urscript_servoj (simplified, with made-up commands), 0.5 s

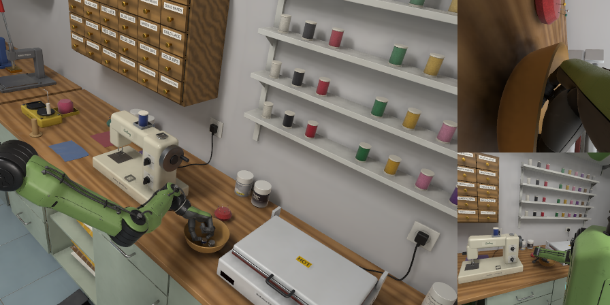R joints 0 54 71 -84 34, 294 -689 27, -66 -34 -67, 51 -86 -7, 8, tips 18 30 107, 18 62 108, 6 44 68, -10 41 60. Torso joints 763. Camera -728 -587 984, 86 -12 -49, -6 -99 13
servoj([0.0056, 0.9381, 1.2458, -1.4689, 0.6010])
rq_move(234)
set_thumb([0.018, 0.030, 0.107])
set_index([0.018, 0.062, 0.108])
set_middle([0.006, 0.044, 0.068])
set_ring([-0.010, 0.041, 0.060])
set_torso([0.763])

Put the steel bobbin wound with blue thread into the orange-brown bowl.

servoj([-0.0103, 0.9389, 1.2528, -1.4454, 0.5983])
rq_move(222)
set_thumb([0.018, 0.027, 0.107])
set_index([0.018, 0.066, 0.108])
set_ring([-0.010, 0.041, 0.059])
